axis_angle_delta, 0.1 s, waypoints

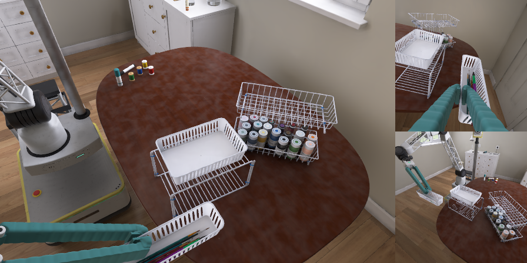R 942 196 223, 15 79 -60, 99 -8 14, 1. Camera 1194 199 802, -59 36 -72, 53 85 0

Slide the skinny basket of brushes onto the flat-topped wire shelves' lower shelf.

position: -2.1 -4.3 -2.7; rotation: -0.21 0.13 0.97 4.1; gripper: 0.0
